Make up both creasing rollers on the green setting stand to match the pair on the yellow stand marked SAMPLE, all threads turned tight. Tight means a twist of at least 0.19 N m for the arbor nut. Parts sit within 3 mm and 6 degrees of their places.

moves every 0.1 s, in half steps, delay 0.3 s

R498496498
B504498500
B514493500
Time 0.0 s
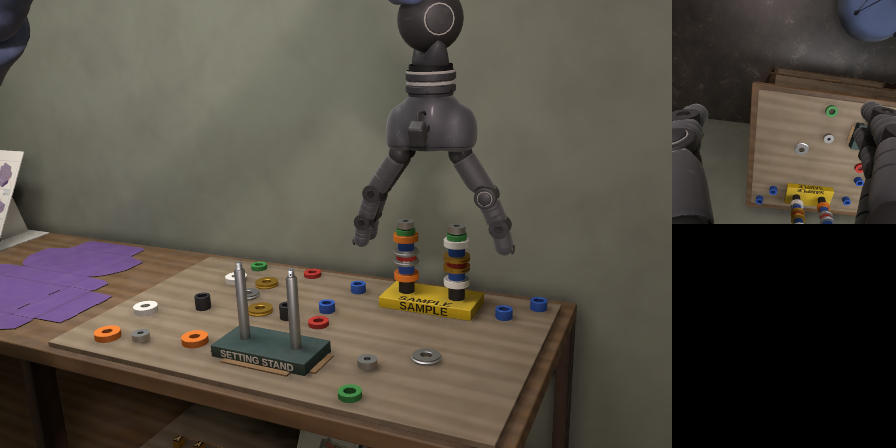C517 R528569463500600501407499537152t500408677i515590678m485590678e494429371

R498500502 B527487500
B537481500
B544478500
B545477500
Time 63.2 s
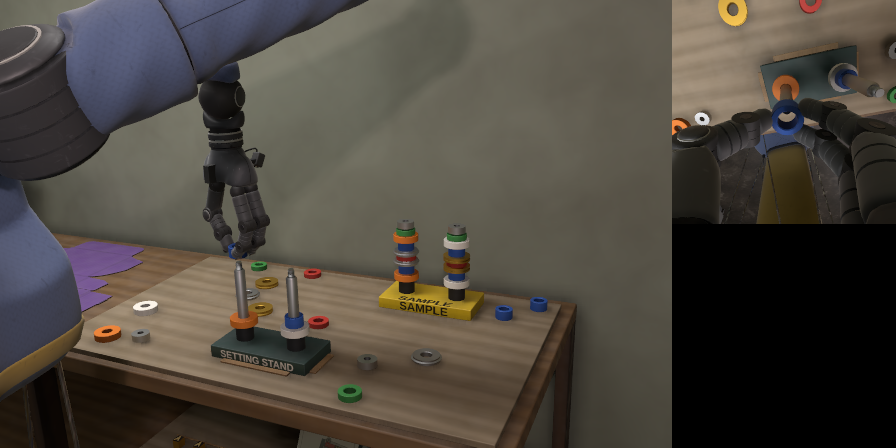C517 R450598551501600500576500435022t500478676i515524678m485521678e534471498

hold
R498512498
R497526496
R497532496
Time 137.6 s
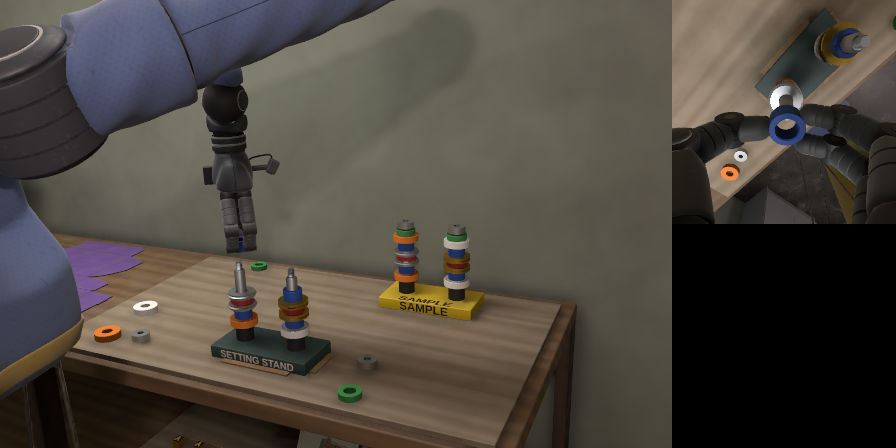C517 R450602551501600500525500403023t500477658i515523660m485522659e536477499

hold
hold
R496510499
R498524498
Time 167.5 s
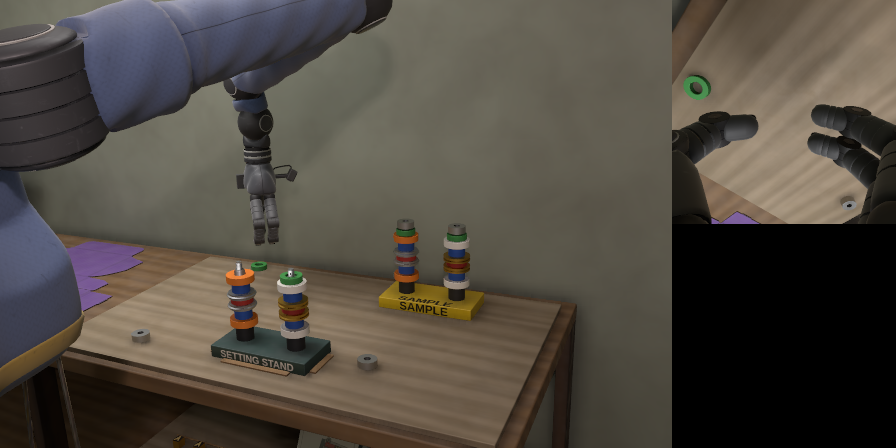C517 R450621630499600499524499403048t500464659i515534660m485535660e503494543

R474544595
R477546582
R483546560
R492532532
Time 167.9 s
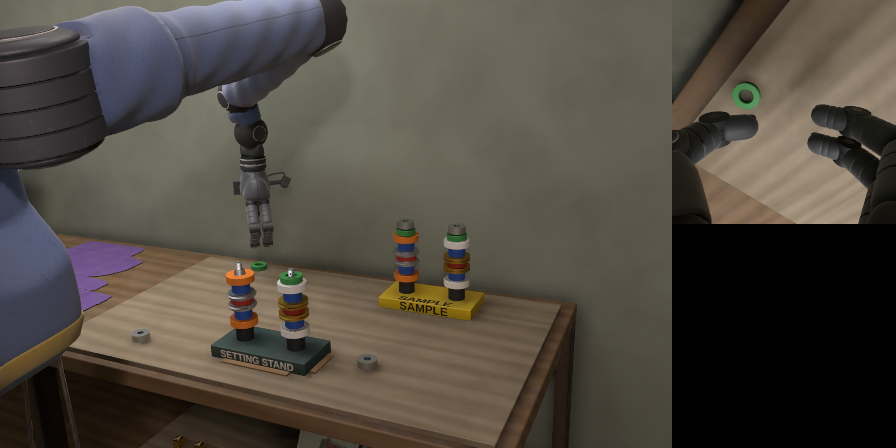C517 R445630652499600499525499403048t500464659i515534660m485535660e483504557

R496514511
hold
hold
hold
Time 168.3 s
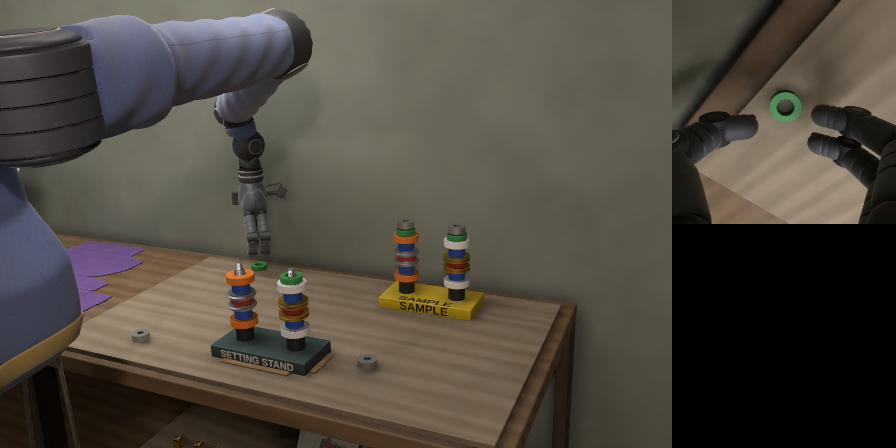C517 R442638661500600499524499403048t500464659i515534660m485535660e473512562

hold
R498512498
R499528496
R499540496e485530509
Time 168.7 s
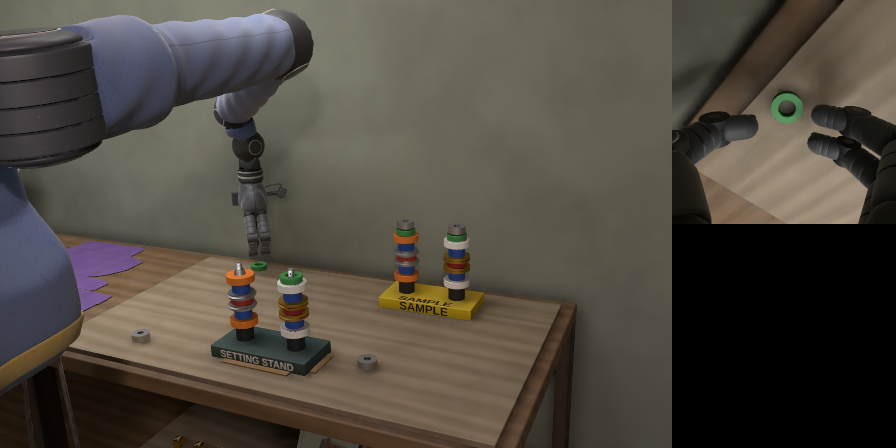C517 R442638661500600500525500403048t500464659i515534660m485535660e473512562

R499544496t500503500i500496500m500496500
R497534496t500506500i500494500m500493500
R498522498t500503499i500497499m500497499
R498510498t500504500i500497500m500498500
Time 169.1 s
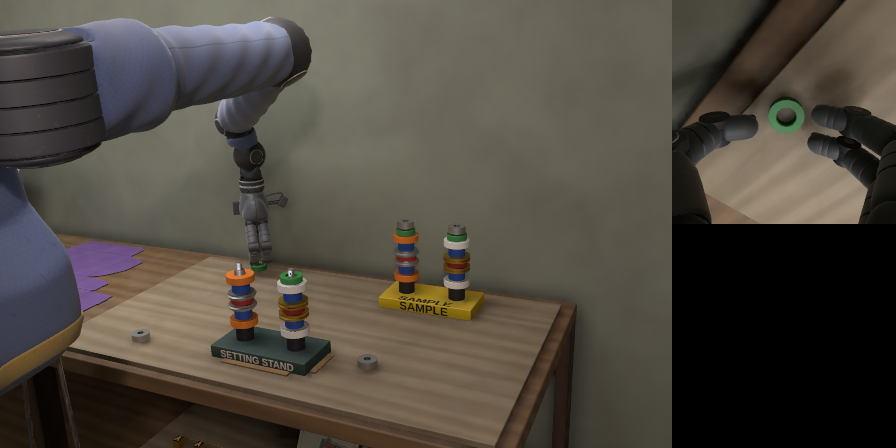C517 R442646661500600500525500403046t500465659i515533660m485534660e472516563

Rt500504500i500495500m500495500
Ri500496501m500496501
Rt500503500i500496500m500496500
Rt500498500i500501500m500495500
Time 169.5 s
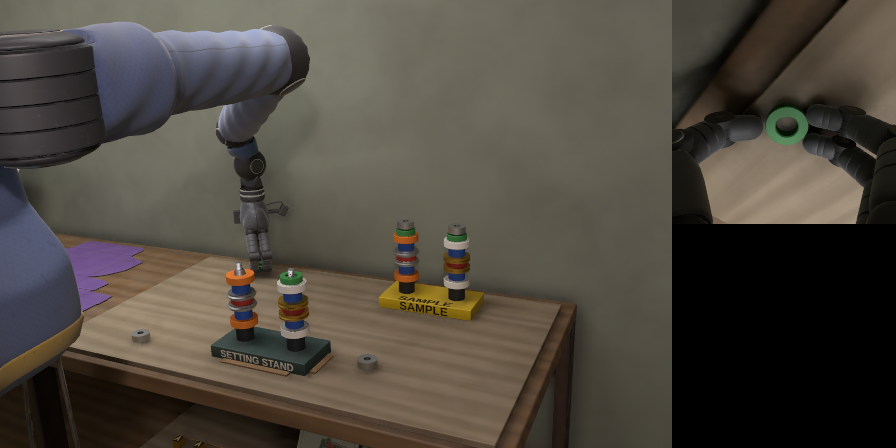C517 R442649661500600500524500403036t500470658i515528660m485529660e471518563

Rt500503498i500496499m500497499
Rt500509496i500492497m500494497
Rt500513494i500489496m500492496
Rt500511495
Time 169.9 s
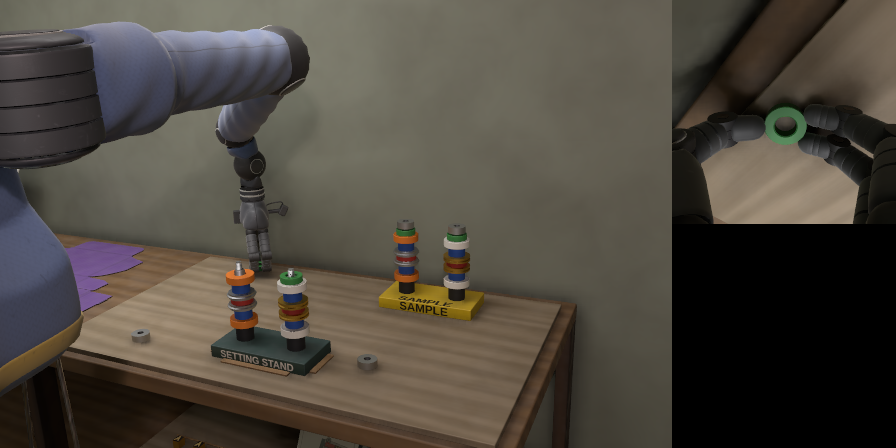C517 R442649661500600500524500403032t500471658i515527659m485524660e471518563

Rt500512496i500488496m500490496
hold
hold
R498496498t500511496
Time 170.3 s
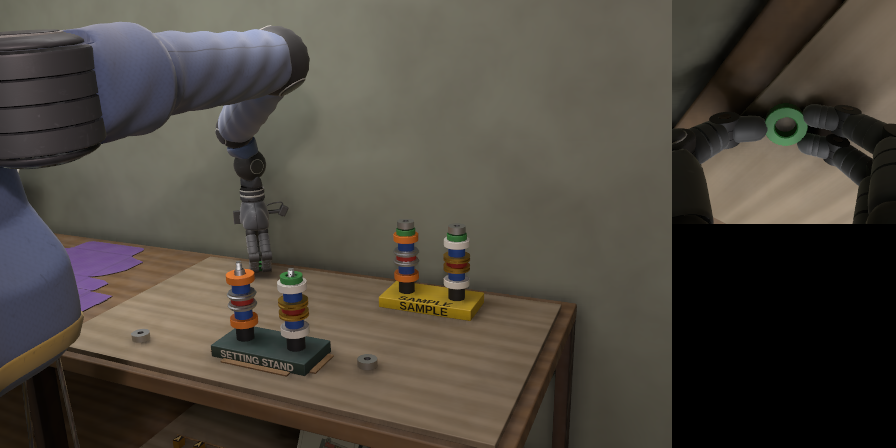C517 R442649661500600500524500403029t500473657i515526659m485524659e471518563

R498490498
R499476494
R499458486t500510497i500489496m500491497
R500440461t500509497
R501430433
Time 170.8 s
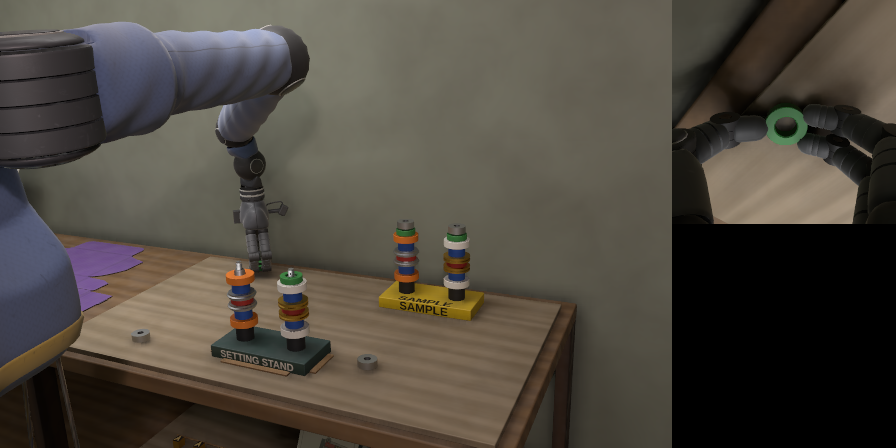C517 R442648661500600500525500403029t500474657i515526660m485524659e472517563

R504432416i500490496m500492496
R502434408t500508497
R502440406
R502444406m500493497e560456453
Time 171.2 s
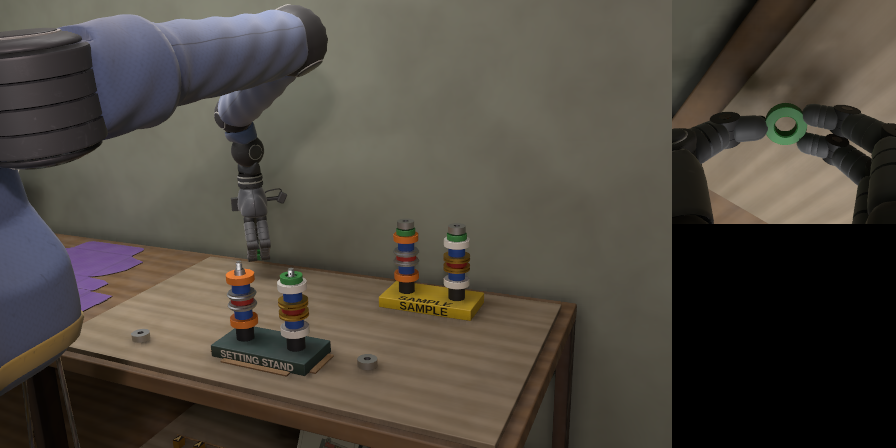C517 R443636650501600501524501403029t500473658i515526660m485524660e487505555

R501444404
R503446404i500491496
R503450402
R502448398
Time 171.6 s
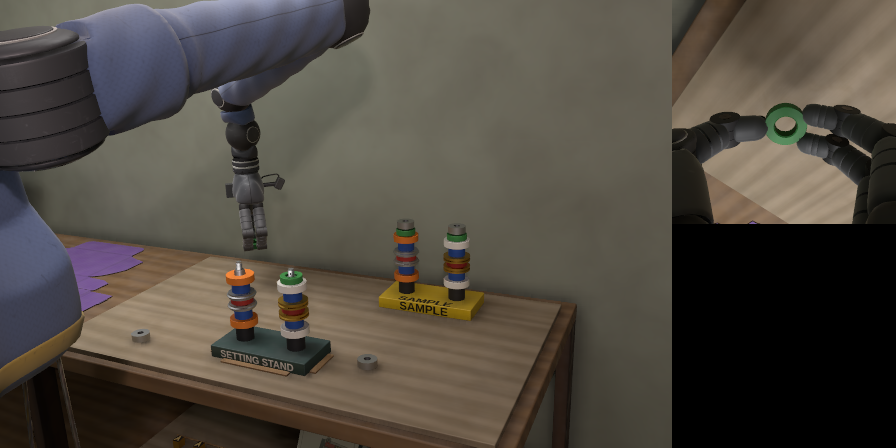C517 R445623630501600502525502403029t500473658i515526660m485524660e503494543

R503452400e548468446
R503454400
R502456398
R502458398
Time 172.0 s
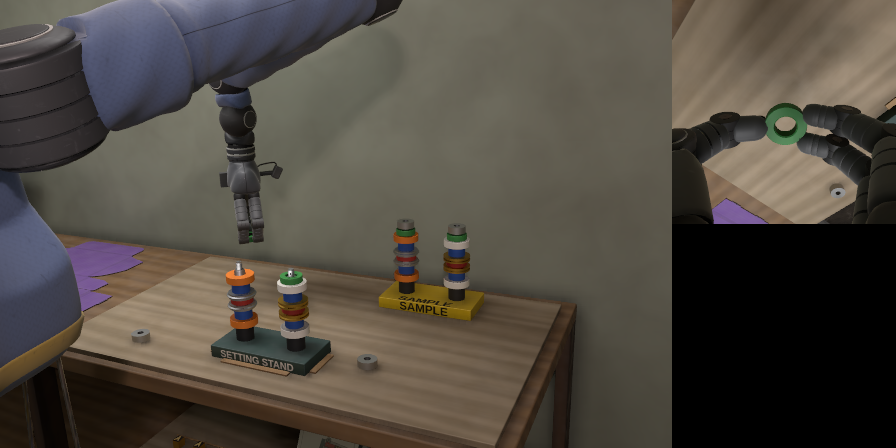C517 R446612609501600502524502403029t500473658i515526660m485524660e515486530

R504460395e543478439
R504464395e543478437
R503468393e541484437
R503474391e542490435
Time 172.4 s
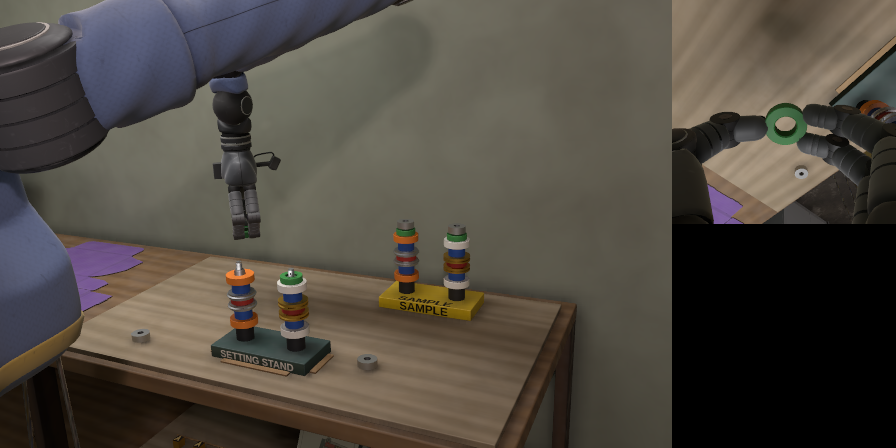C517 R447603587500600502525502403029t500473658i515526660m485524660e525481517

R503486393e541498437
R503502400e536508446
R500522429e524520469
R499536464e516526489
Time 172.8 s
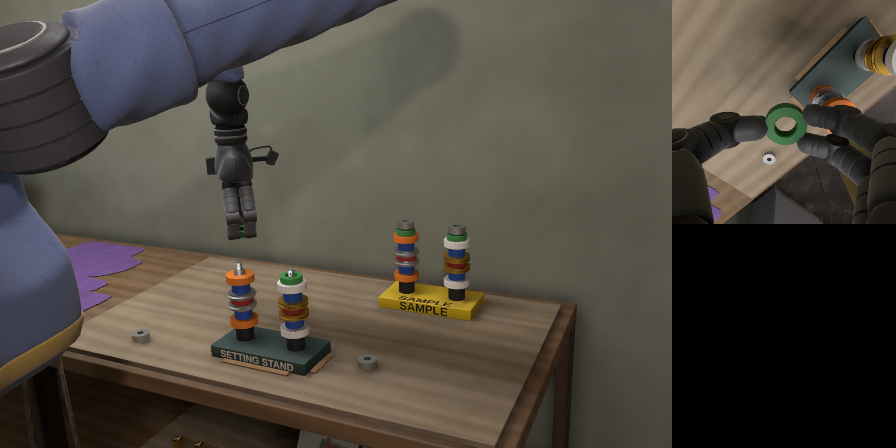C517 R449598564500600502525502403029t500473658i515526660m485524660e534477503

R497526486
hold
Rt500507498m500493496
hold
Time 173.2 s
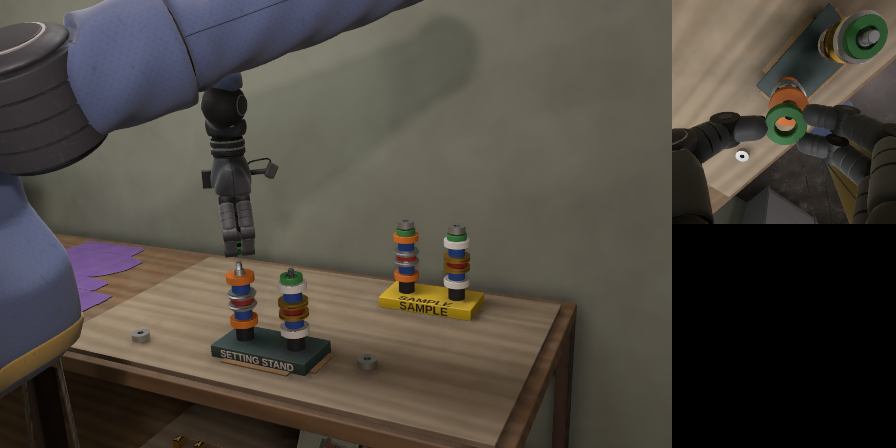C517 R450603551500600501524501403029t500473658i515526660m485524660e537481499

hold
hold
R496508499
R496518499t500507498m500494497
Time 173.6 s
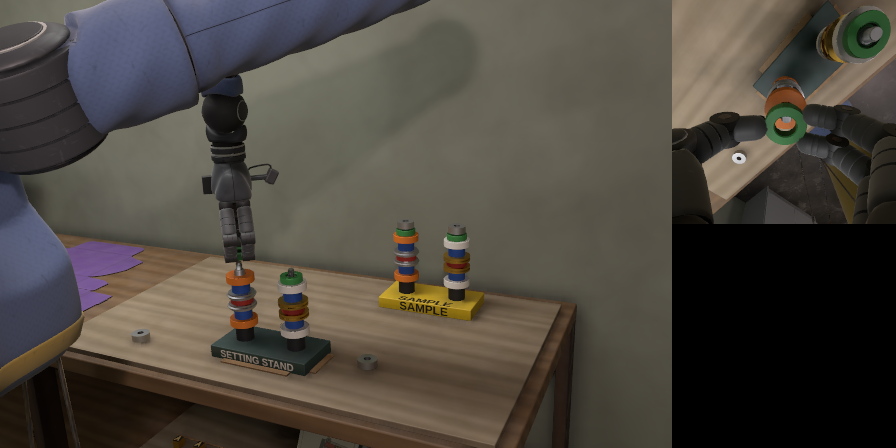C517 R450603550500600500524500403029t500473658i515526660m485524660e537481499

R498524498t500505499i500493497m500495498
R498524498t500504499i500494497m500496498
R497522496t500503499m500497498
R498518498500500500500t500502499i500496498m500498499
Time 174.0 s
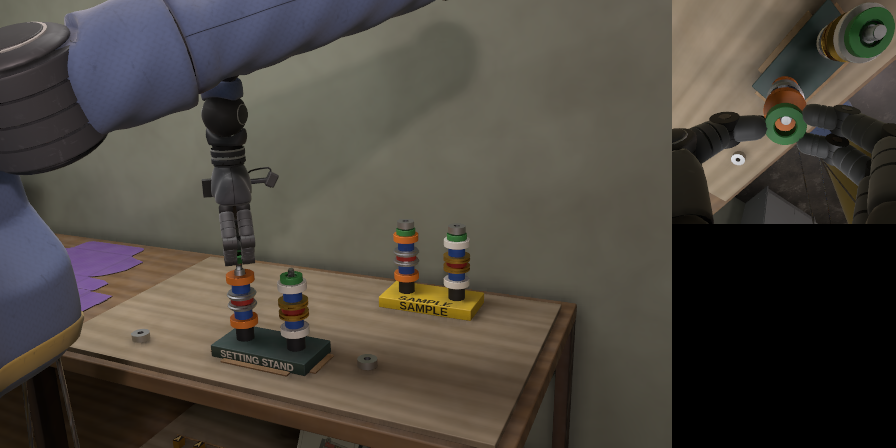C517 R450606551500600500524500403030t500473658i515526660m485524660e537483501

R496510499t500501500i500499500m500499500
R496504501t500499500i500501500m500501500
R498500500t500498500i500502500m500502500
Rt500497500i500503500m500503500
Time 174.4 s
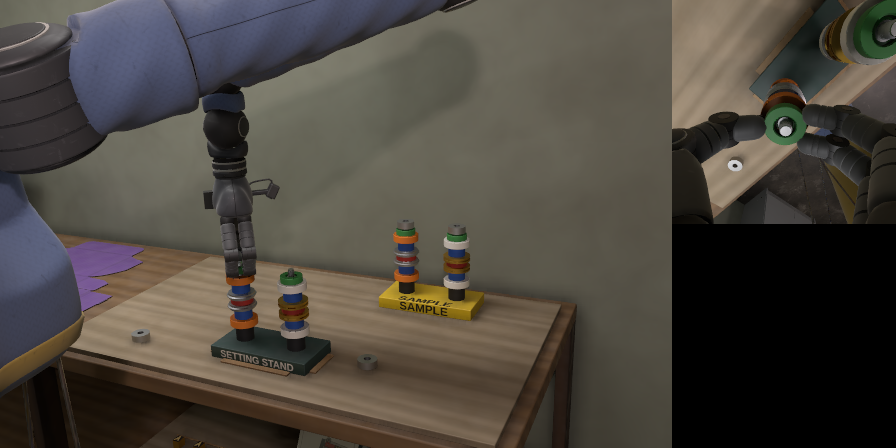C517 R450611550500600500525500403031t500472659i515526660m485524659e537487502

Rt500497500i500503500m500503500
Rt500497500i500503500
hold
R498494498t500496501i500504501m500504500
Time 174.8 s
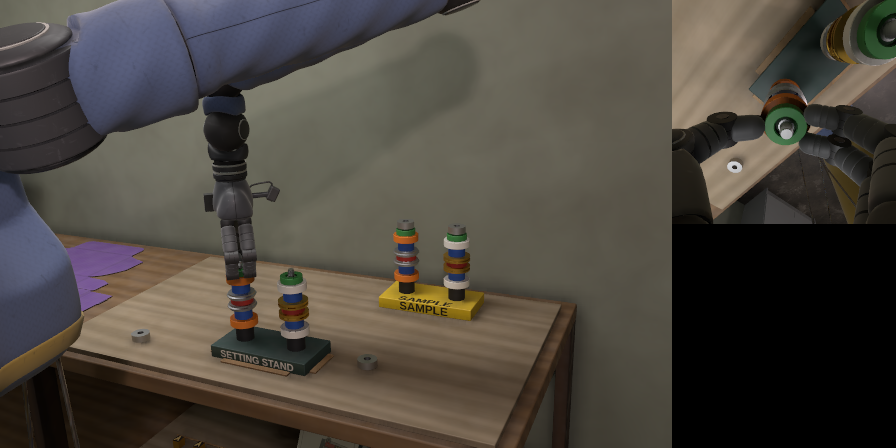C517 R450611551500600500525500403035t500470658i515528660m485527660e537487502

R501472496t500498501i500504501m500505501
R511446494t500499500i500502500m500503500
R541438482t500501500m500501500e527466429
R571446470i500499500e543478398
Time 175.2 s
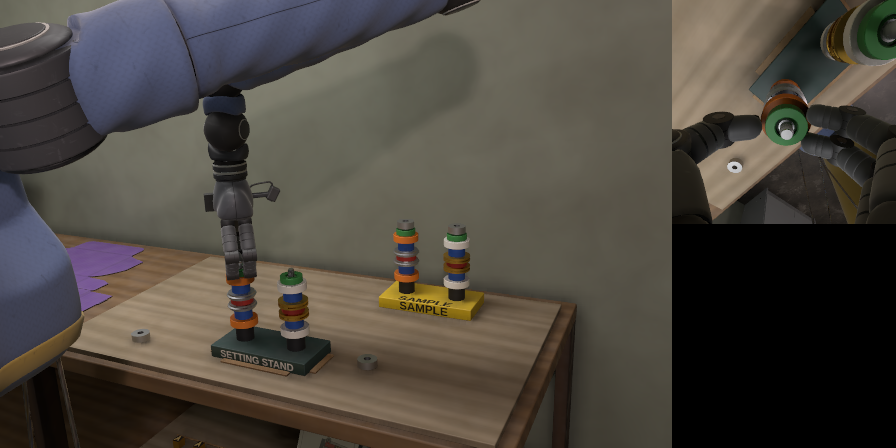C517 R450611551500600500525500403042t500466659i515531660m485530660e538485501

R590470462e550502384
R600496460e549520384
R600518462e544536391
R597530465e539546398
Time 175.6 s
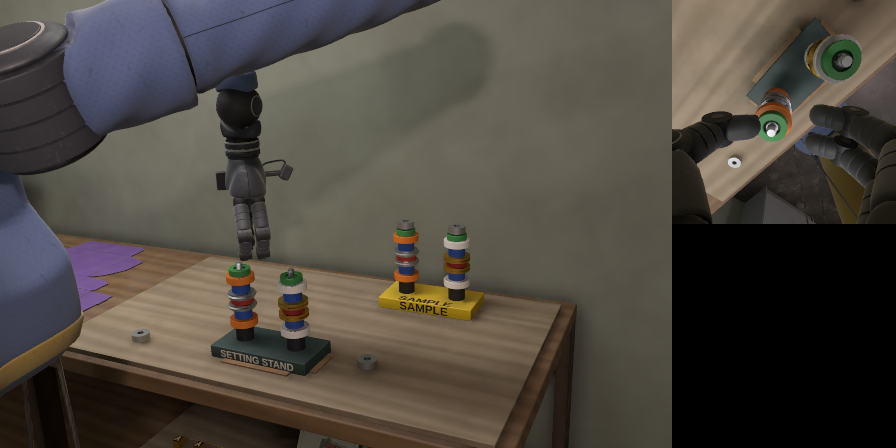C517 R462599546500600501525501403043t500467659i515532660m485532660e546481481

R591544464e532548406
R586556463e526546413
R577568466
R569578470
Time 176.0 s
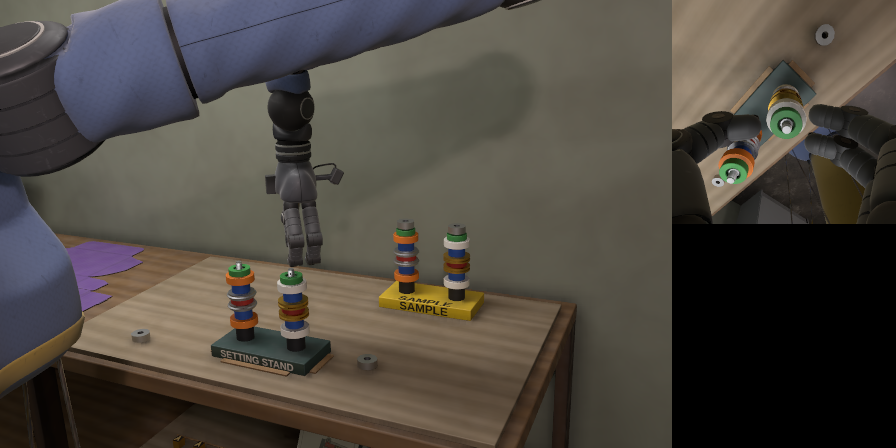C517 R484604538499600500525500403042t500467659i515532660m485532660e554489459

R555590477
R541594482e508548478
R524586489e506538491
R509566494e502532502
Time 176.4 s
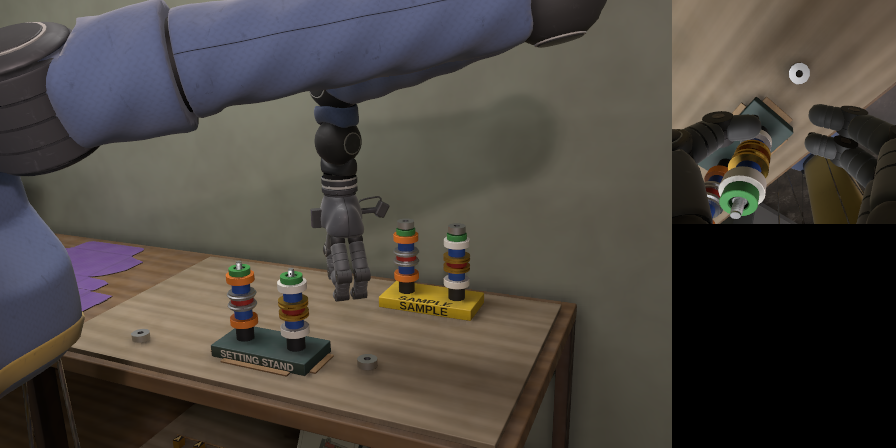C517 R501620532499600500525500403042t500467659i515532660m485532660e558500447

R499536496e502518500
R496510499
hold
hold
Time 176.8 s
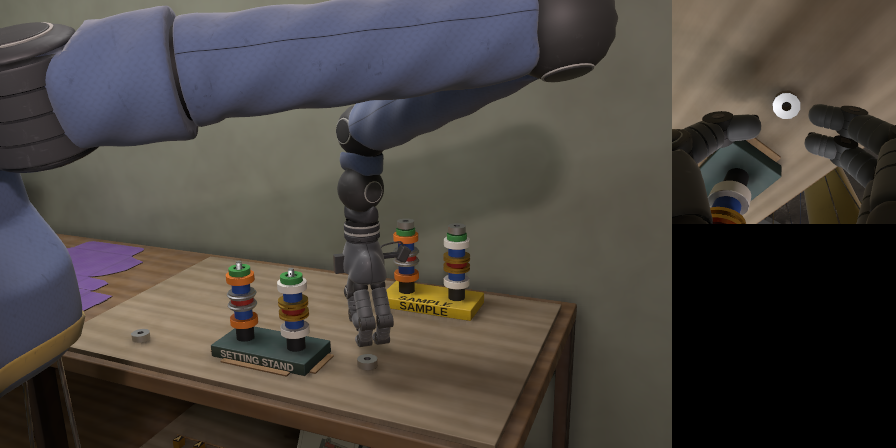C517 R507638530500600499524499403042t500467659i515532660m485532660e558506447

R498522498e503530493
R500546498t500505500i500496500m500496500e503548495
R500548498t500506500i500490500m500490500
R498536498i500495500m500495500
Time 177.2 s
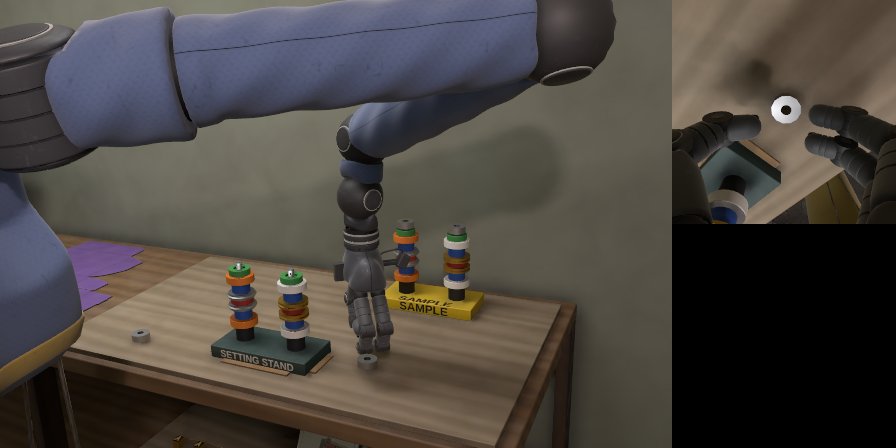C517 R506638530500600500525500403042t500467659i515532660m485532660e559508447

R496518499t500503500i500495500m500495500
Ri500499500m500497500
Rt500498499m500499500
Rt500502497i500496498m500498498
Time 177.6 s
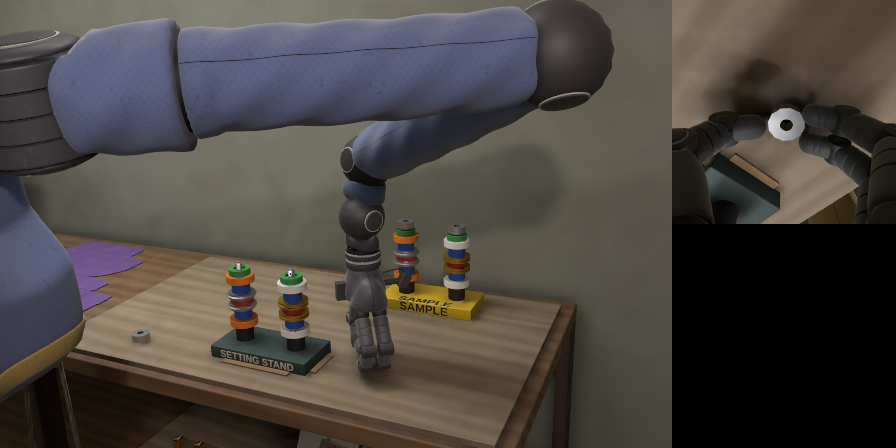C517 R507649530500600500524500403030t500472659i515525660m485525660e559514449

Rt500506496i500494497m500495497
Rt500504498i500496498m500497498
Rt500506498i500494498m500495499
Rt500507498i500493498m500494499
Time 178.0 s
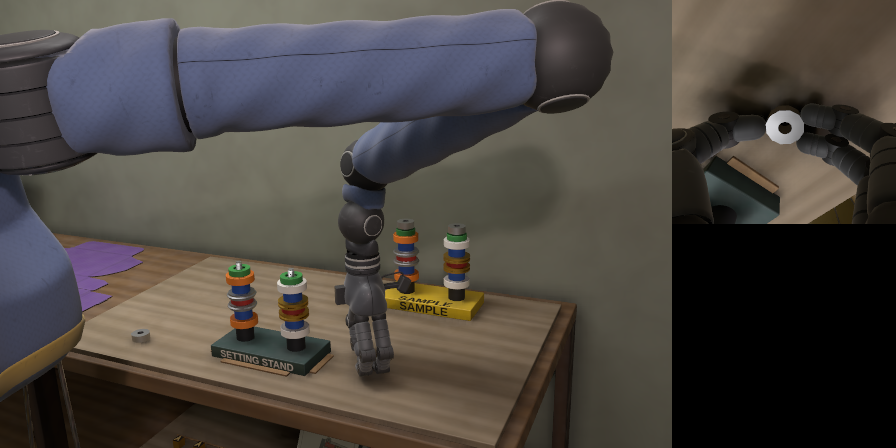C517 R506649530500600500525500403028t500473658i515523660m485523659e559514448

Rt500508497i500492497m500493498
hold
Rt500508497i500491497m500492497
R498494500
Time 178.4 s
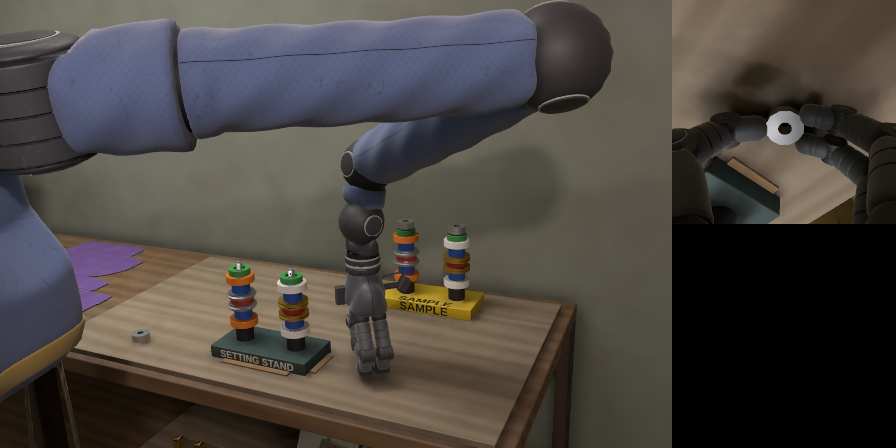C517 R506649530500600500525500403026t500474657i515523660m485522659e559514448

R498486500
R498470498m500493497
R498452498500496500500t500507497
R494426499500482500500t500507498i500492497
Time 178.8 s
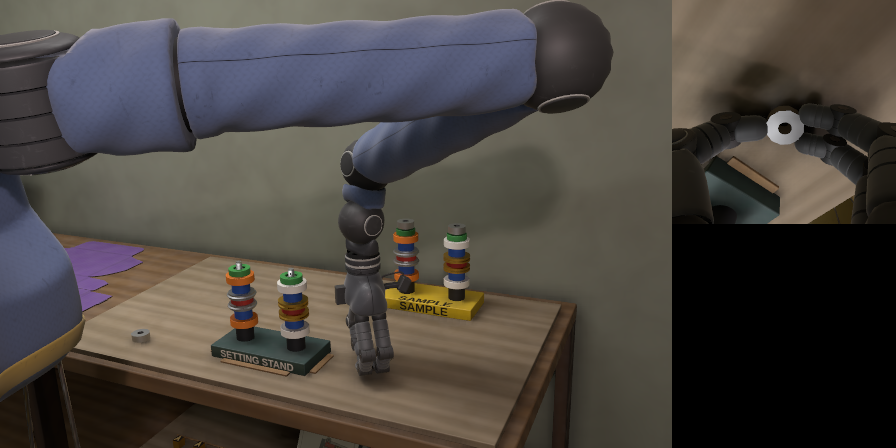C517 R507648530500600500525500403025t500474658i515522660m485521660e559514448

R492406502500464500500t500508497i500492496e500462478
R486402503500444500500t500509497i500491496m500492497e496458489
R481408506498428500500t500510496i500490495m500491496e498462492
R475422507498422500500e496468503
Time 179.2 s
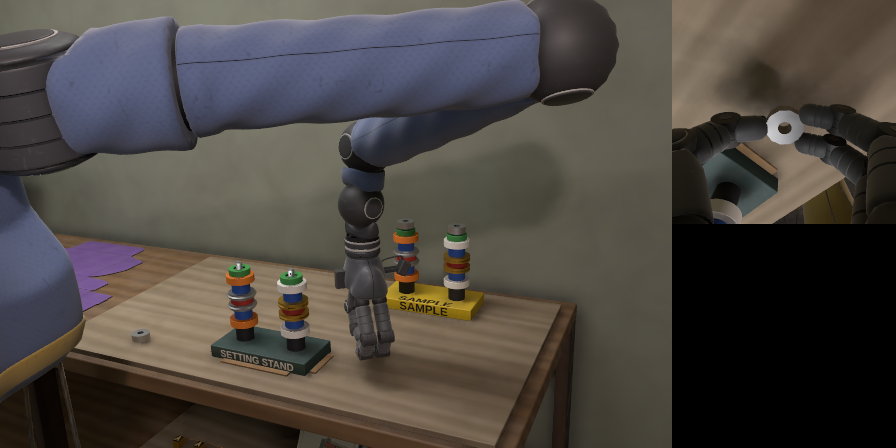C517 R506636530500600501533501406026t500474658i515522660m485521660e559508444

R471428508498420500500m500492496e496468509
R467434509498420500500e495470515
R463438509500420500500e493470518
R455444511500420500500e492470524
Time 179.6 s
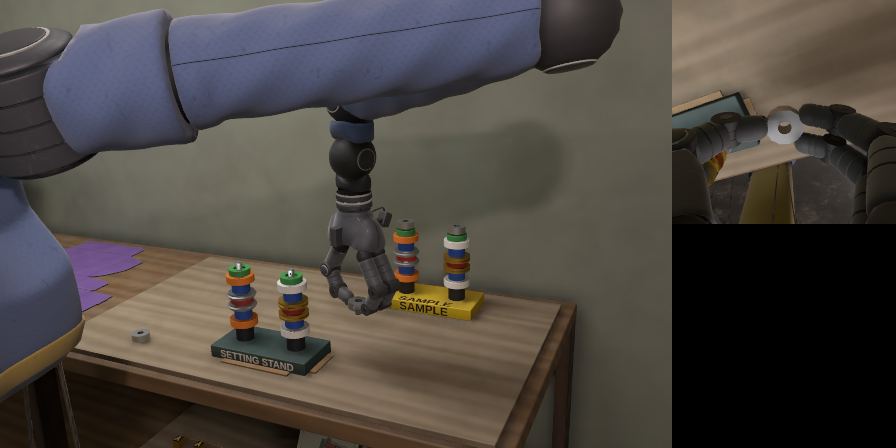C517 R502618531500600501577500436025t500474658i515522660m485521660e558500444

R449446512498420500500t500509497i500491496e492470532
R443452513498422500500e491468536
R438458516500422502500e484466544
R428474518500426502500e477448558
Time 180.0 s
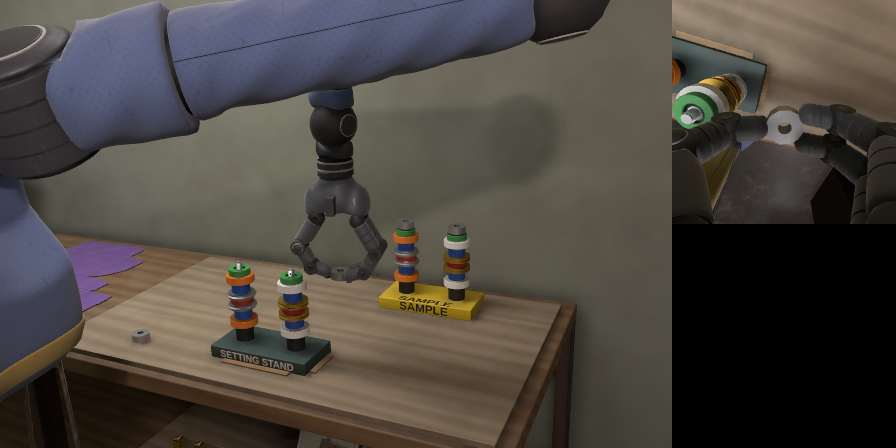C517 R494605533500600501600500492025t500474658i515522660m485521660e556492450

R426492519500434502500e472452567
R445514513498452500500
R471530506500470500500
R490524500500486502500
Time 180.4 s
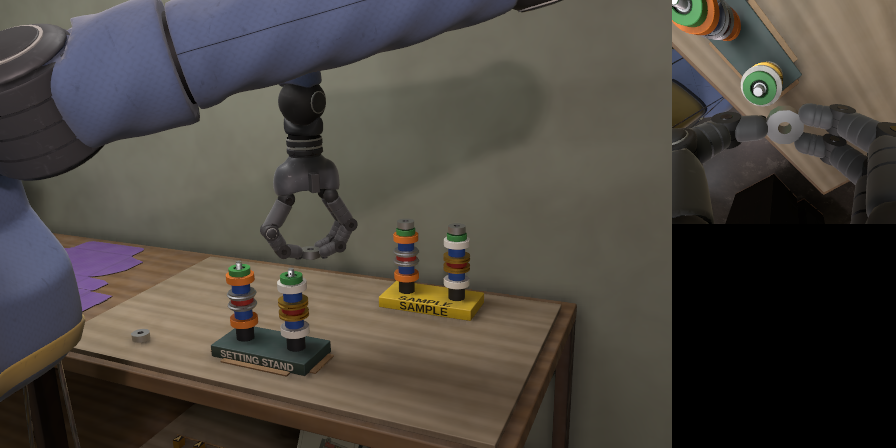C517 R480599536500600500588500548025t500474658i515522660m485521660e551481464

hold
R497496496
hold
hold
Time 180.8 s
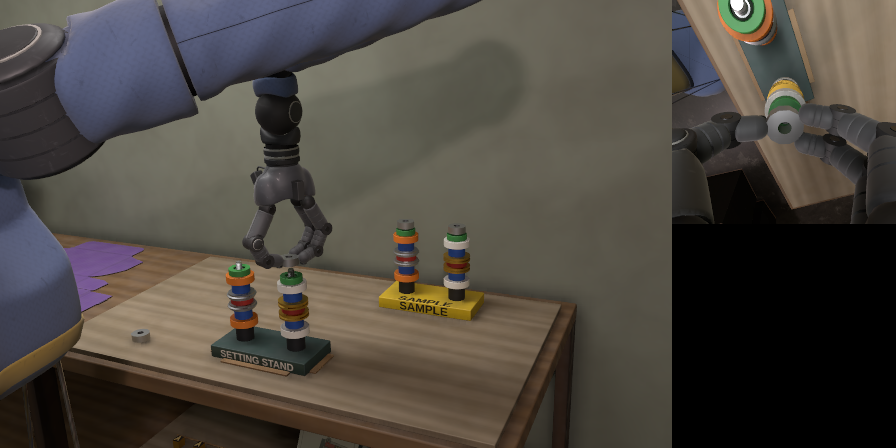C517 R475604538500600499577500564025t500474658i515522660m485521660e550483469

hold
R500502502
R502506502
R502506502
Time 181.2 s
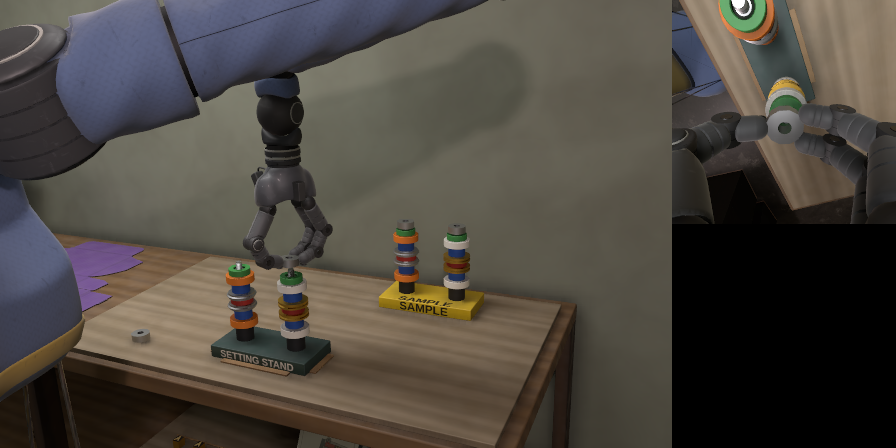C517 R475603538500600500577500564025t500474658i515522660m485521660e550483469

R500504500
R498502498
R495502497
R496502499500504500500t500509497
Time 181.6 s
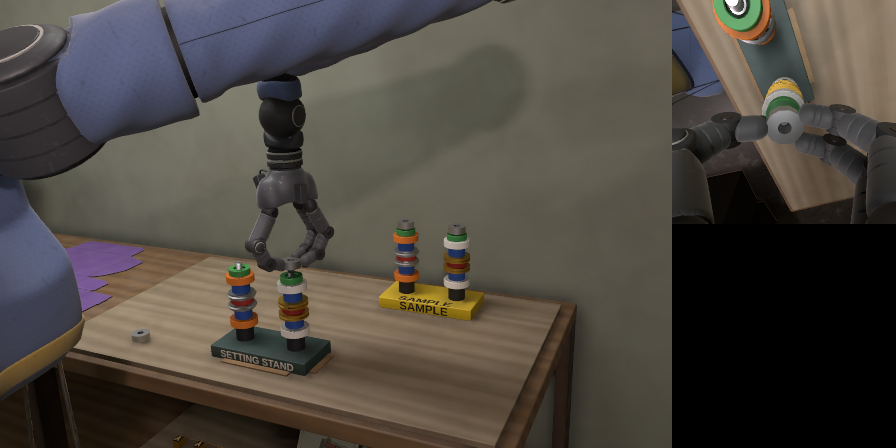C517 R476605538500600500577501564025t500474658i515522660m485521660e550484469

R496502501500508500500
R496500501500516500500
R498500498500530500500i500492496m500493497
R496500499500556500500e503506493
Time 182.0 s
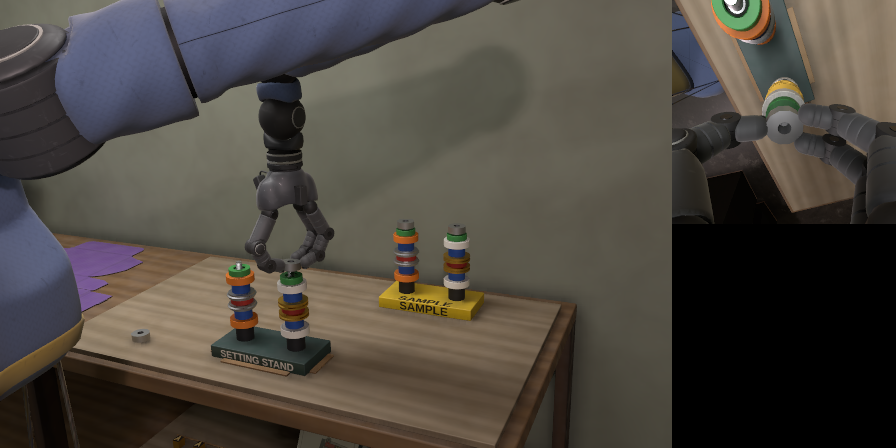C517 R475605538500600500578500563025t500474658i515522660m485521659e550484469

R496500499500582500500
R496500499498594500500e501504496
R496500499498596500500
R496500499498598500500
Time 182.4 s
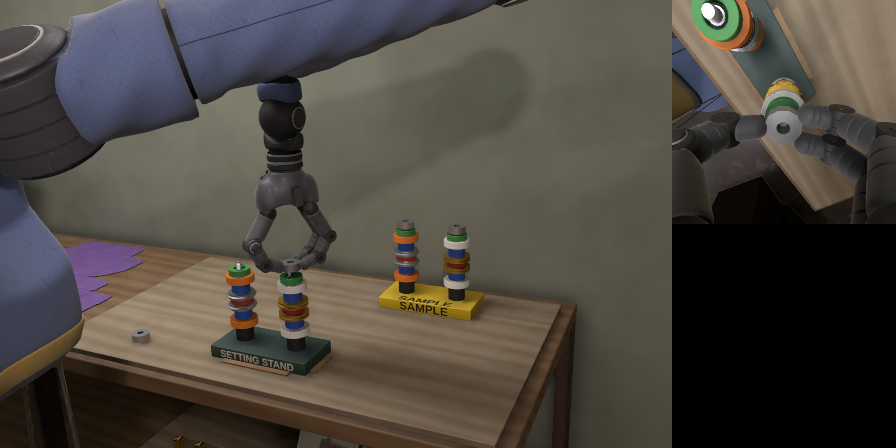C517 R475605538500600501594500535026t500473659i515521660m485521659e551485469

R496500499500598500500e505512493
R496500499500598500500
R496500499500596500500e503508493
R496500499500596500500
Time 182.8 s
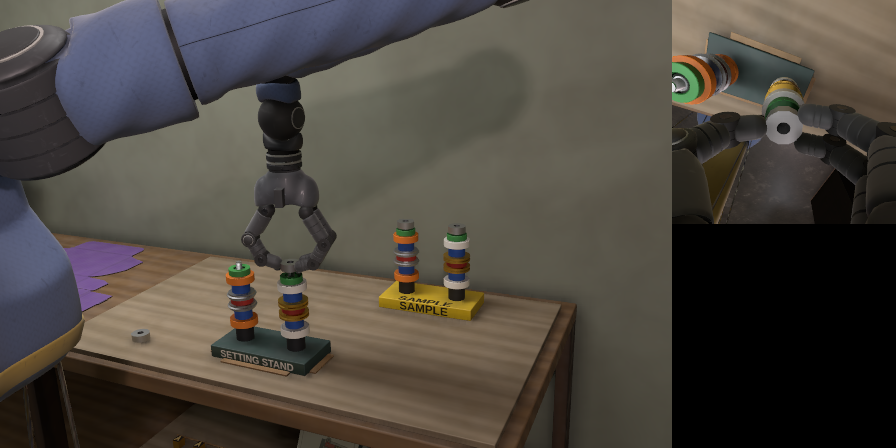C517 R475605538500600500593500464026t500473659i515522660m485521659e551485469

R494500501500596500500
R494500501500596500500e503510495
R496500501500596500500
R496500501500596500500t500510495e501506496
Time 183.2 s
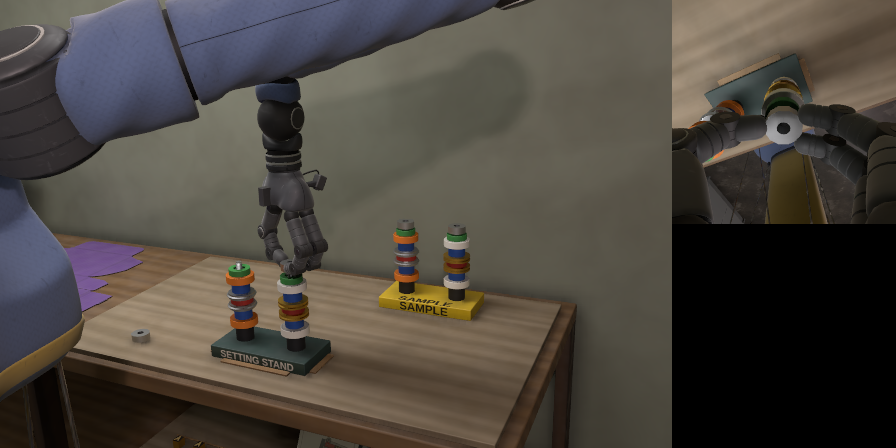C517 R475605538500600500546500411026t500473659i515522660m485521659e551487469

R496500501500596500500
R496500501500596500500
R496500501500596500500e501510496
R496500501500596498500
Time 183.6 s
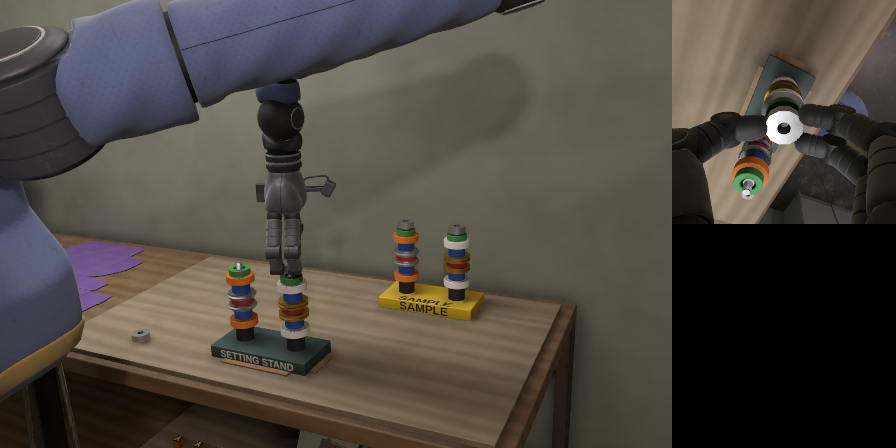C517 R475606538500600500476500403026t500474659i515522660m485521659e551487470

R496500501500596498500
R496500501500596498500e503506495
R496500501500598498500
R496500501502596498500
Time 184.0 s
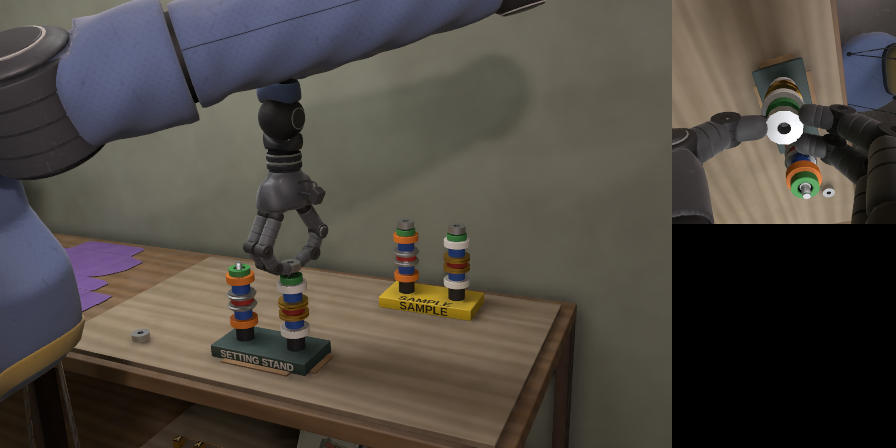C517 R475606538500600500418500443026t500474659i515522660m485521659e551488470

R496500501502596498500e505508493
R496500501500596498500
R496500501498596498500e502504500
R498500500500598498500
